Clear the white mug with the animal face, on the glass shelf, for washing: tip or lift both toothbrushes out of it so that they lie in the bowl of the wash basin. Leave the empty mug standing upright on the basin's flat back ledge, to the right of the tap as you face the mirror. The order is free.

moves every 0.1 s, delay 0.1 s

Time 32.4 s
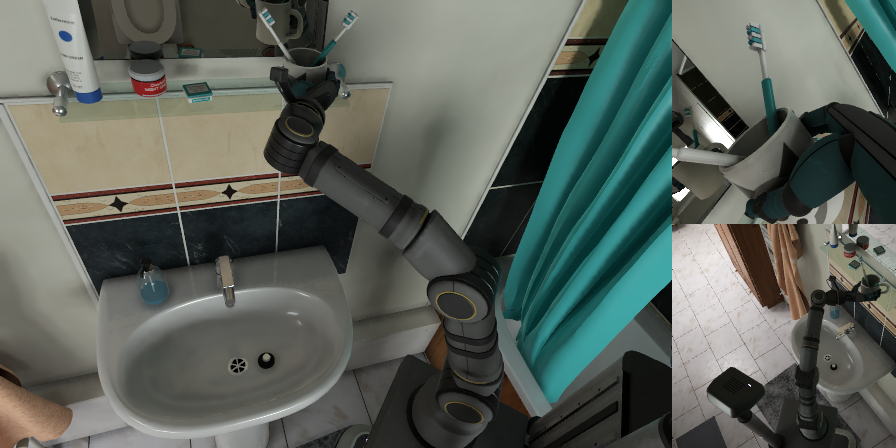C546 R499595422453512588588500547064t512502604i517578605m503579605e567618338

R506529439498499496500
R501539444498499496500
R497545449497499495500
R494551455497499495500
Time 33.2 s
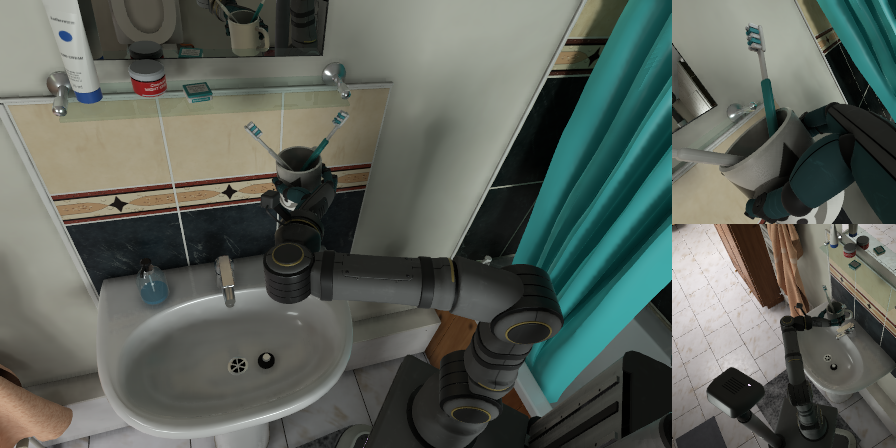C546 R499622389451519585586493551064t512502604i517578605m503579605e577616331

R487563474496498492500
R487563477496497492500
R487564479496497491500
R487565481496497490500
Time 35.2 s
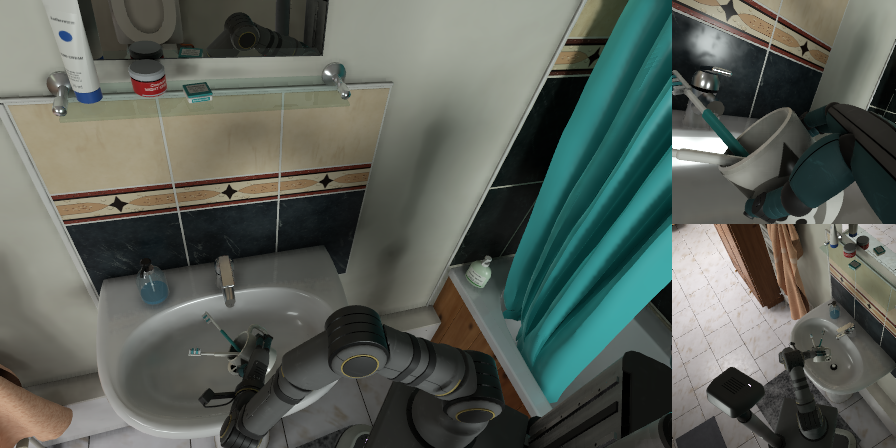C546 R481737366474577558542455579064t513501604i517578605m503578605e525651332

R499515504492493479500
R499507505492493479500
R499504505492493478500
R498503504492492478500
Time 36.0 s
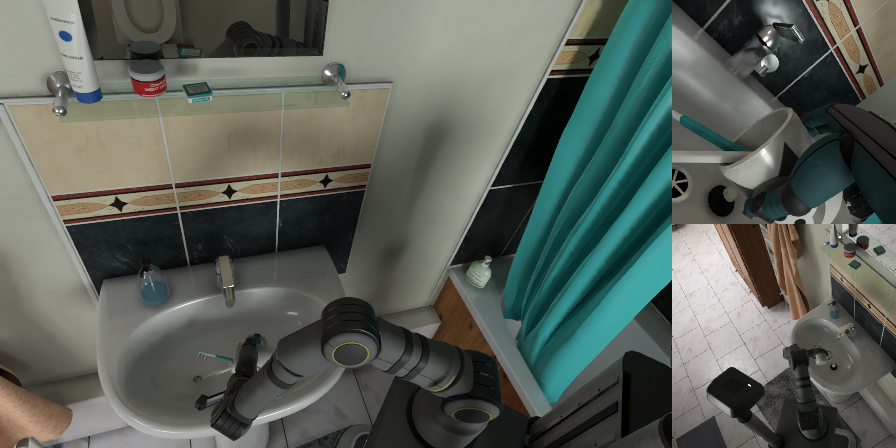C546 R481744368511591541503459591064t514501604i517578605m503578605e525652338

R498501504492492479500
R498500504492493479500
R498500504492493479500
R498499504493493480500
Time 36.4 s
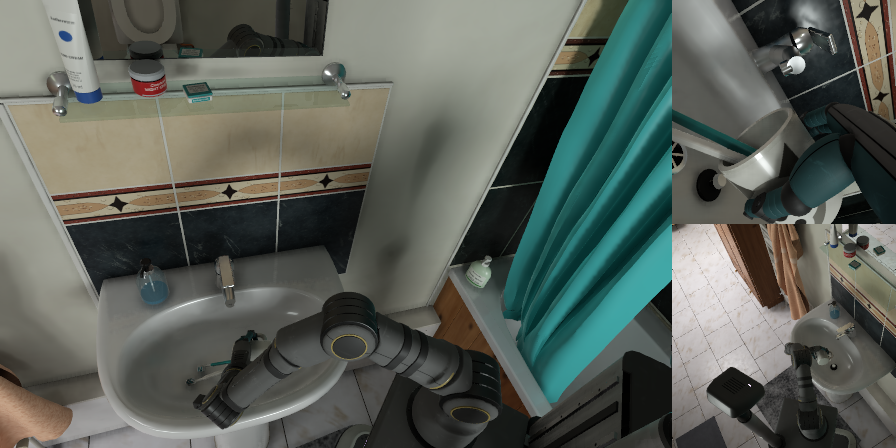C546 R481745369531589534486469594064t513501604i517578605m503578605e525654341

R499499504493494482500
R499499503496496488500
hold
hold
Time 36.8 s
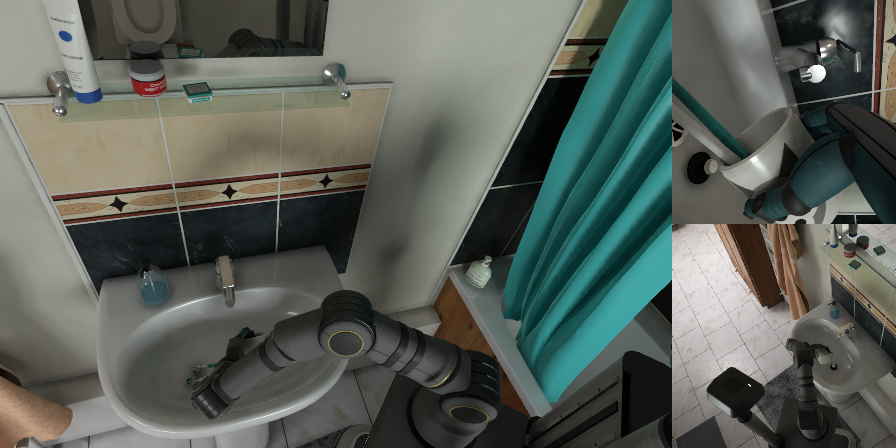C546 R481744370545584531474479594064t513501604i517578605m503578605e524655343

hold
hold
R515494504500500501500
R531488509501501502500
R545479519502502506500
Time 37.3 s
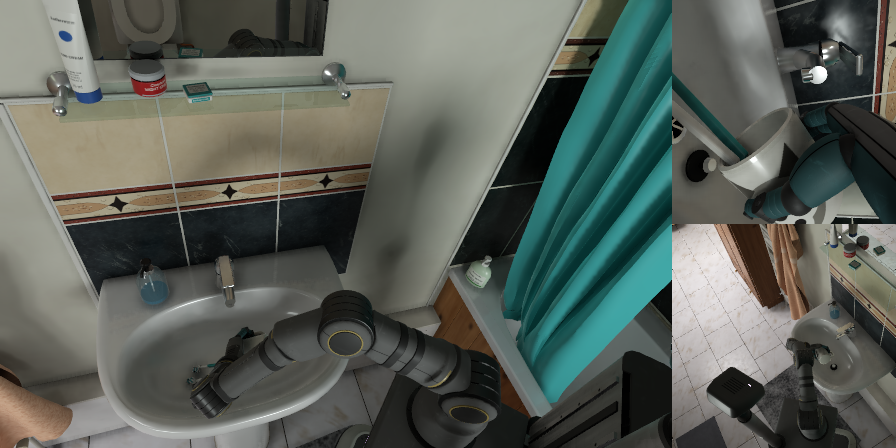C546 R483743371545584531474479594064t513501604i517578605m503578605e527651344

R549474526504504510500
R545472534506505515500
R539473538507507518500
R529477540507508520500
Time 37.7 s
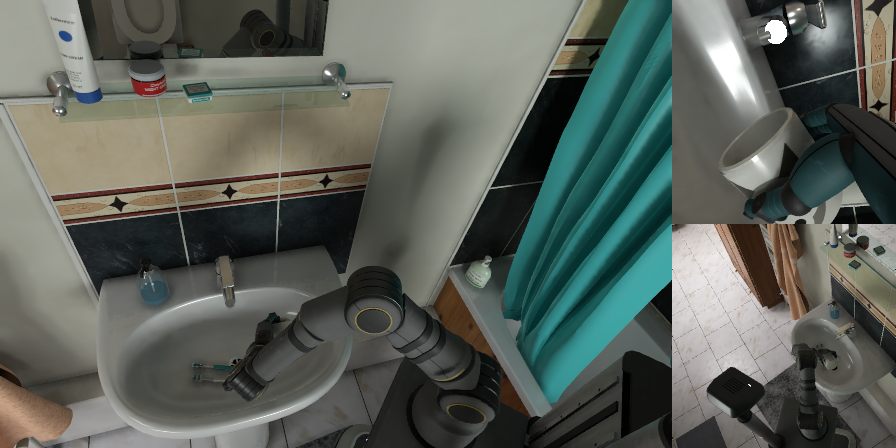C546 R498735380535588534481471594064t513501604i517578605m503578605e538636346

R521481539508508521500
R515484537508508521500
R511487536508508521500
R508489534508507521500
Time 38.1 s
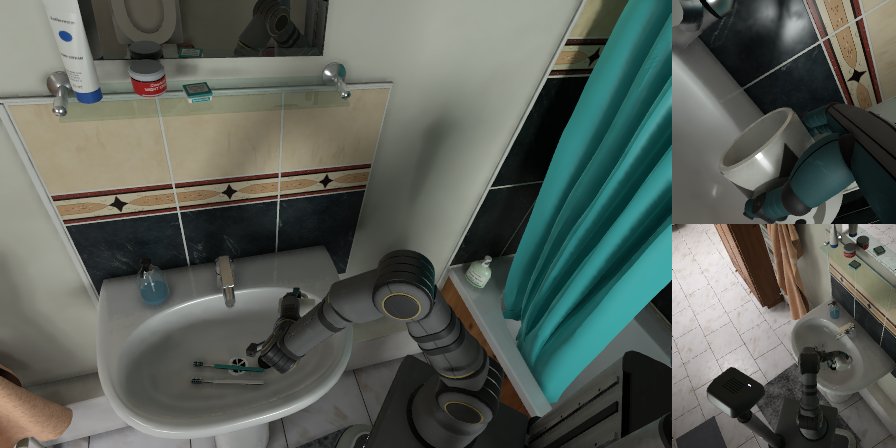C546 R504729392518591538497462592064t513501604i517578605m503578605e544631347

R505492533508507521500
R503494532508507522500
R502496532508508522500
R501497531508507521500
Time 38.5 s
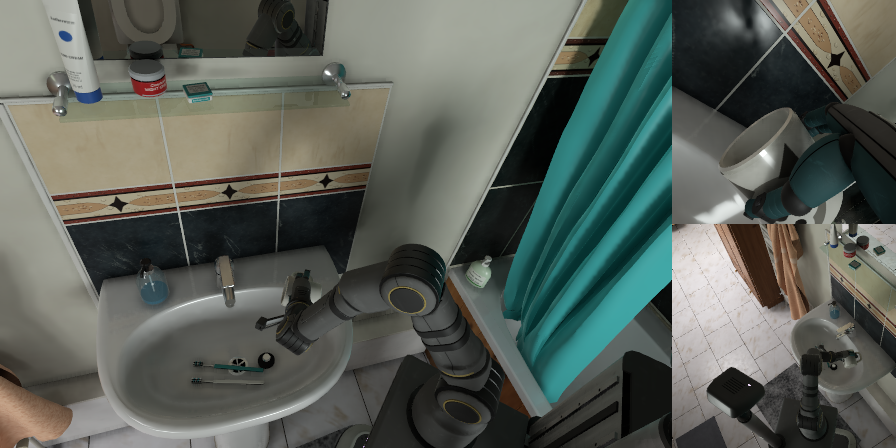C546 R506725406495588546518455587064t513501604i517578605m503578605e546630350

R500498530509507521500
R499499529509507521500
R499501528508507522500
R498502527508507522500
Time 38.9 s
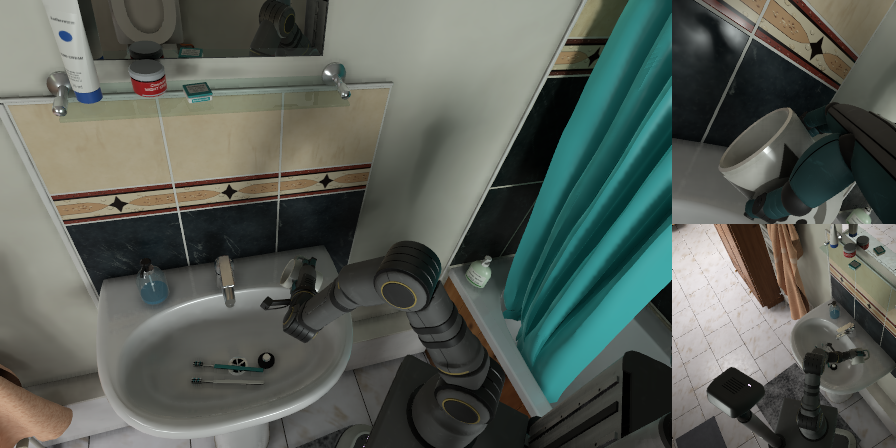C546 R505724417478580556537454581064t512501604i517578605m503578605e544633353

R498503526508508522500
R497505525508508521500
R496506524508507521500
R496507523508507521500
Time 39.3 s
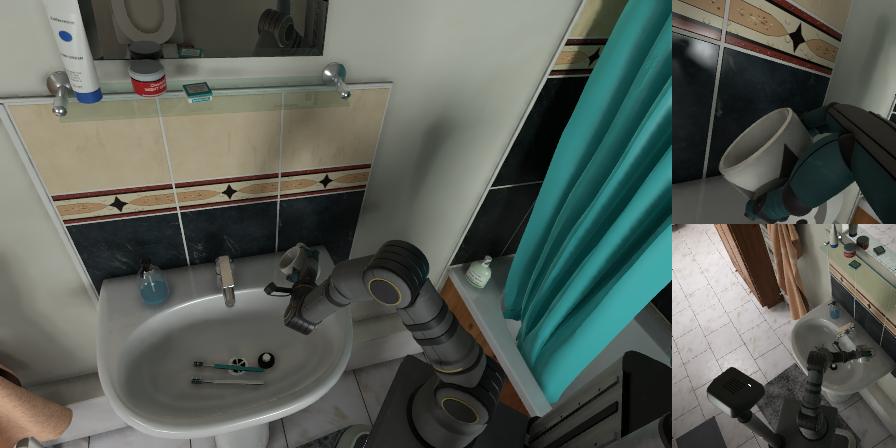C546 R503725426464567565556460572064t512501604i517578605m503578605e541639358

R496508521508507521500
R496509520508507521500
R496509519508507522500
R496510517508507522500
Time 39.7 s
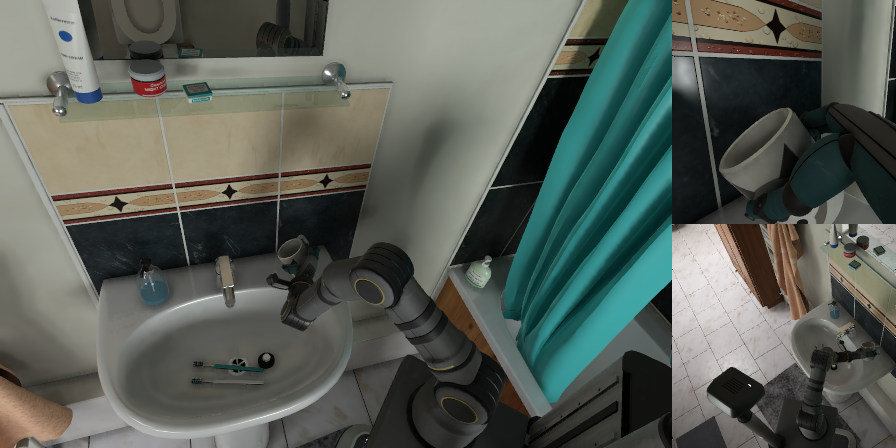C546 R501727434455550574571470564064t512501604i517578605m503578605e537647362

R497511515508507521500
R497513513508508521500
R497513511508508521500
R497514508508507522500
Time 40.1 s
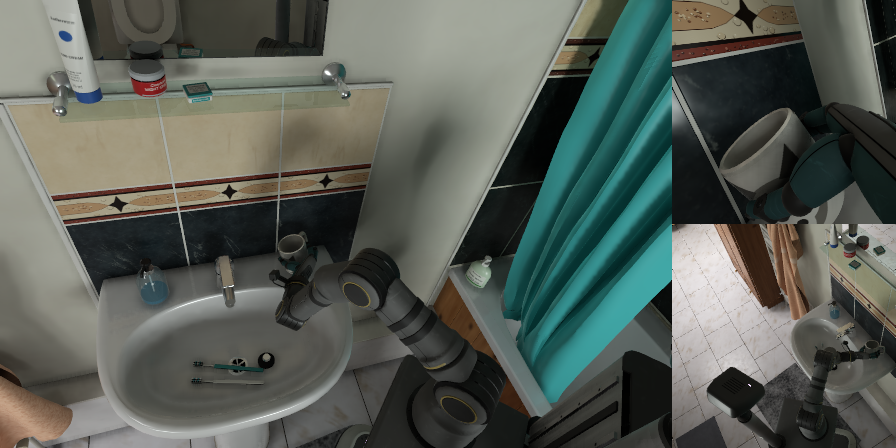C546 R500729439451532581581483556064t511501604i517578605m503578605e534654365

R498515506508506520500
R499516503505505514500
R500517502503503507500
R500516500
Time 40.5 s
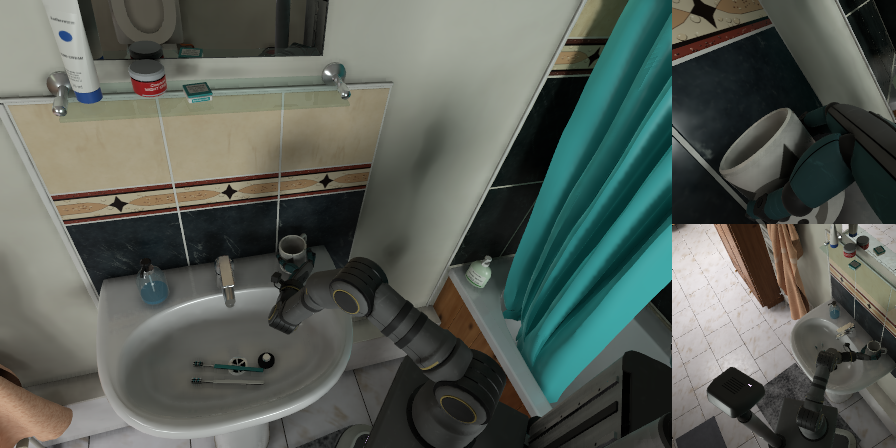C546 R499734442453513587588499547064t511501604i517578605m503578605e531665367

R500515500
R500513500t504532497
R500510500
R500507500
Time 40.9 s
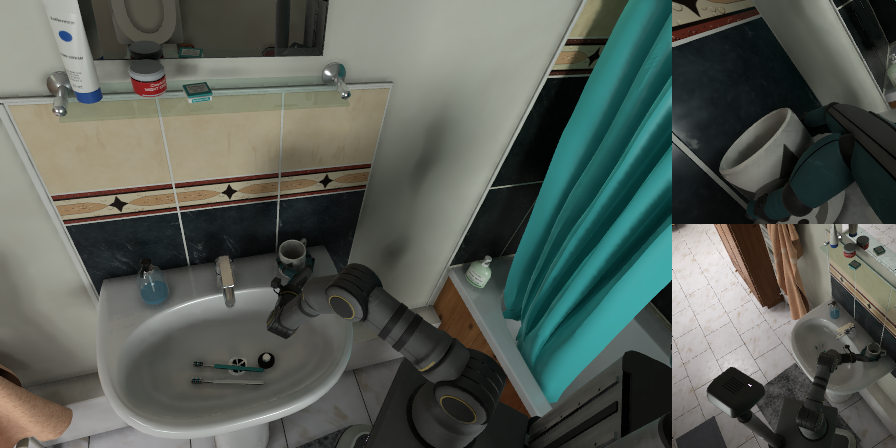C546 R499739442453512588588500547064t513501604i517578605m503578605e530669368

R500506500499499500500
hold
hold
hold
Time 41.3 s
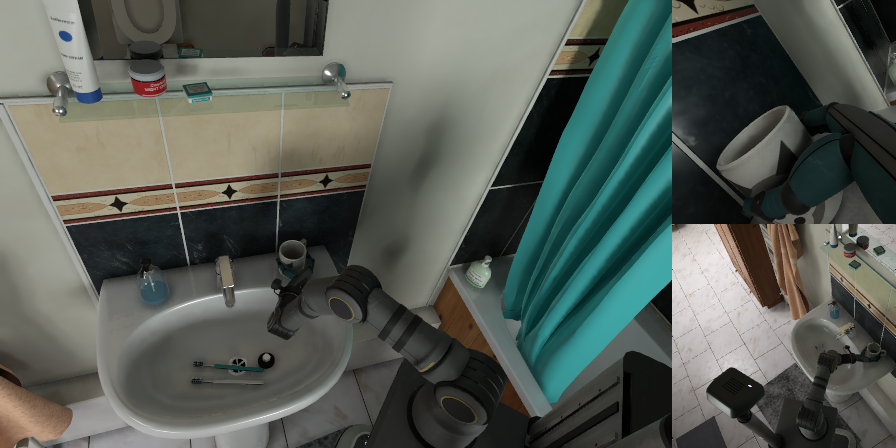C546 R499740442453512587588500548065t515501605i519578605m504578605e530670368

R500504499t499516500i499490501m500495500
R500503499t499500500i500500501m500499500
Rt500499500i500501500m500501500
R500502499t500498500i500501500m500501500
R500501499t500498500i500501500m500502500
R501500499t500498500i500502500m500503500
R501500498t499493499i499508499m499509500
R502500497t499491499i499509499m499509500
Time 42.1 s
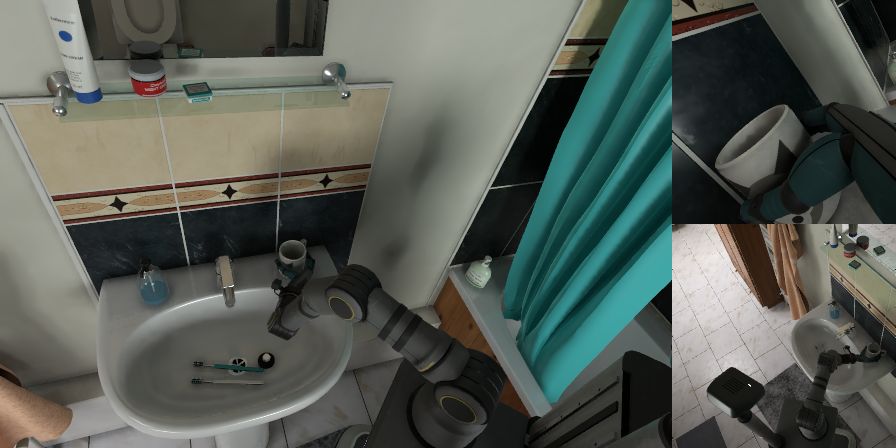C546 R499740441453512587588500548072t515497604i519582605m504582605e530669367

R504500494t498493499i499506499
R506499489
R510497480
R514494473
